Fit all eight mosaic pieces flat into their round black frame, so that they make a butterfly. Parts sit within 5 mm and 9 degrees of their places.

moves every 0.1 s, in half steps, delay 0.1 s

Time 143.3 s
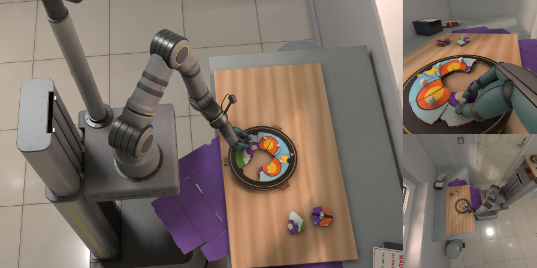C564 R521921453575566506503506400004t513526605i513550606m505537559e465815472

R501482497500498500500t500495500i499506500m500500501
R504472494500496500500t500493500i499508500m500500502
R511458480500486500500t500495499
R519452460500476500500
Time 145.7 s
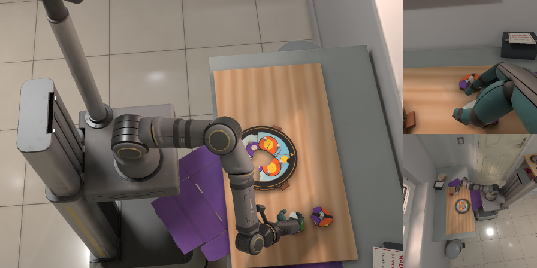C564 R552914387514567573598501480016t513520604i512559606m505537562e500837415

R522510457499478498500
R515508471
R510506484500494500500
hold
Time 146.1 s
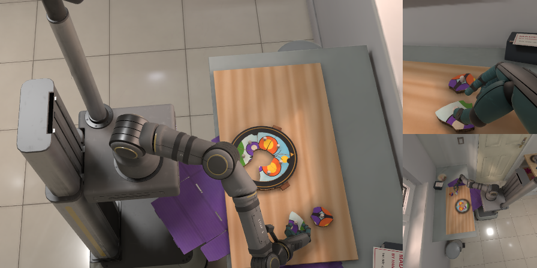C564 R555915379503566575600500496016t513520604i512559606m505537562e498847403

R502500499500500500500
hold
hold
hold
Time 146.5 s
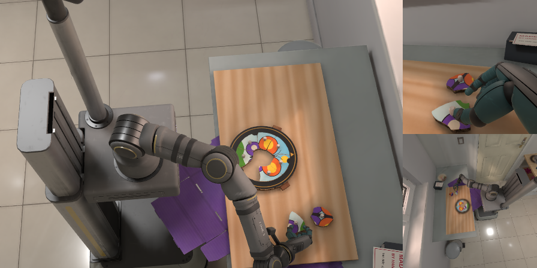C564 R556916378502566575600501497016t513520604i512559606m505537562e497848402

R501504506
R501510513
R501518522
R502526528
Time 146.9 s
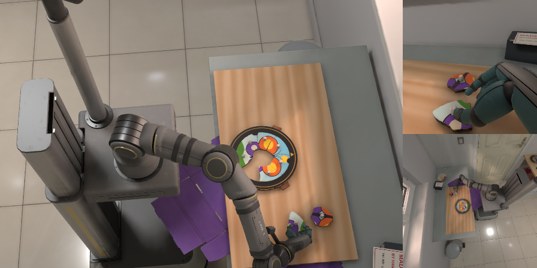C564 R556917379502566575600500497016t513520604i512559606m505537562e498848402

R501528526
R500528520t500502500i500495499
R501520513t500504500i500493499
R501514508
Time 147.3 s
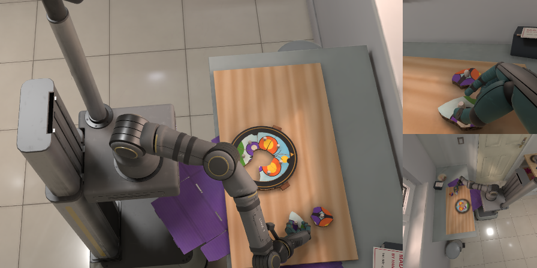C564 R556922383502566575600501497013t513521604i512557605m505537562e498849404

R500506504t500504500i501495500m500500501
Rt500503500i500496500
Rt500503500i500496500
R500500500t500504500i500496500
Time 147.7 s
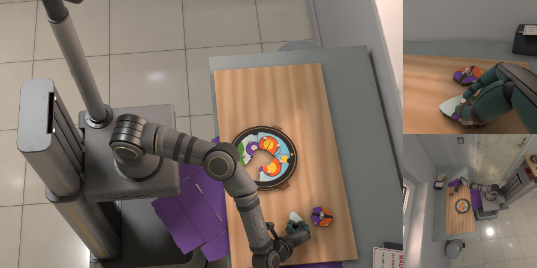C564 R556923384502567575600500497006t513525604i513551605m505537562e498850405

Rt500504500i501496500
Rt500501500i500498500
Rt500502499i500498499m500500499
Rm500500498
Rt500504499i501496499m500500497
hold
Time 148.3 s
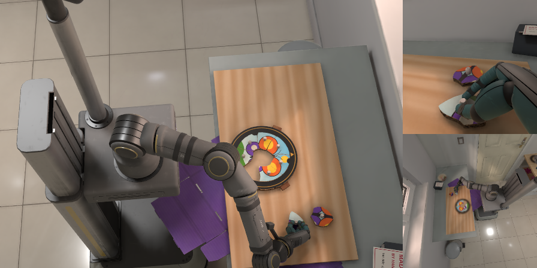C564 R556923384502567575600500497003t513527604i513548605m505537561e498850405

hold
R500488500
R500474500500502500500
R500458500500510500500
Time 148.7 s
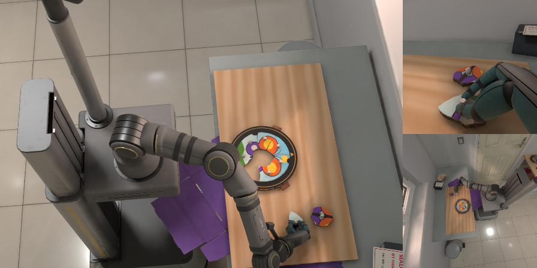C564 R556922384502566575600500497003t513527604i514548606m505537560e498850405

R496452502500522500500
R494454505500534500500
R488460512500542500500e503432560
R484470518500548500500
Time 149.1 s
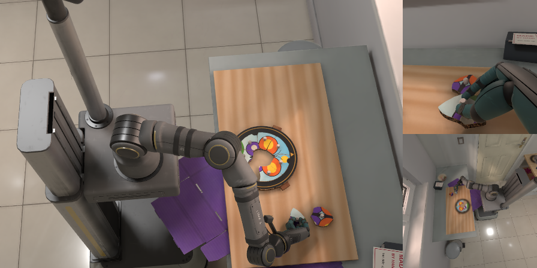C564 R556915384512567574599500483003t513527604i514548606m505537560e499842409

R480478524500548500500
R477486528500548500500
R476492530500548500500
R475496531500548500500
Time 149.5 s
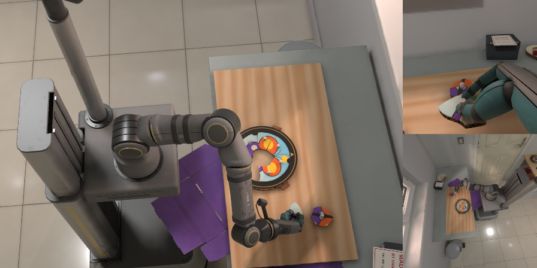C564 R553911388532566567590500457003t513527604i514548606m505537560e499831420

R475498531500548500500e480456562
R475500531500548500500e478460563
R475500533501548502500e476464564
R475500533501548502500
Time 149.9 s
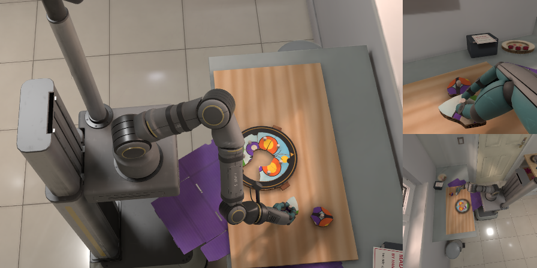C564 R550911393550566555574500433003t513527604i514548606m505537560e495822430

R475500533500548500500
R475500533500548500500
R475500533500550500500
R477500532500550500500
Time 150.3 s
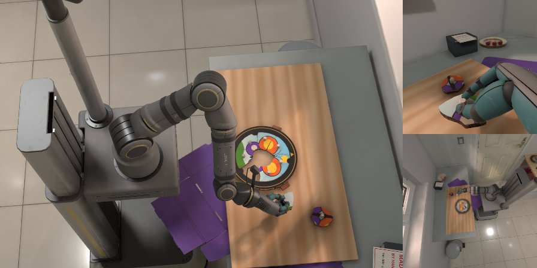C564 R546911398563566540553500415003t513527604i514548606m505537560e491817440

R477500532500550500500t501503500m500500499e459492578
R477500532500548500500
R477500532500548500500
R477500532500550500500
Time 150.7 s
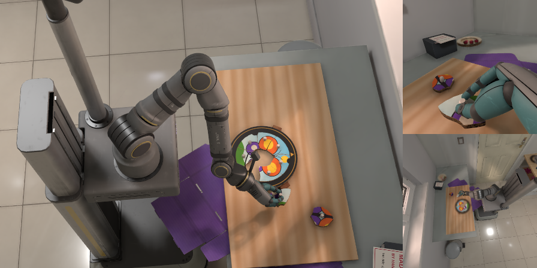C564 R542911403572566520527500404003t513527605i514548606m505537559e484814452

R479500531500550500500
R479500531500548500500
R484498532500546500500e431546590
R484498533501544497500e453522552
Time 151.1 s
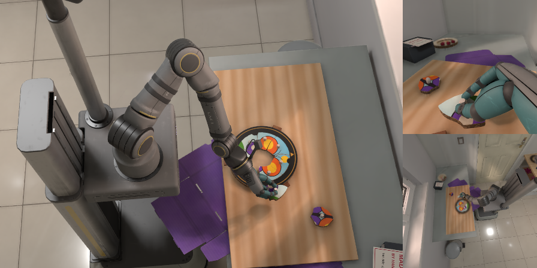C564 R538911407574567499499500400003t513527605i514548606m505537559e475817466

R485500535501546497500e485490505
R482502532502548499500e514466467
R478502530501552502500
R478500530501552502500
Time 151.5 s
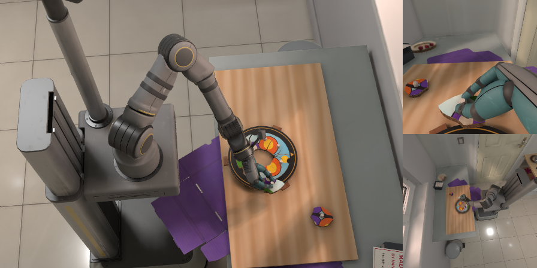C564 R536911413573566480474500403003t513527605i514548606m505537559e470818471

R478500530501550502500
R481500531501550502500
R481500531501550502500
R481500531500550500500
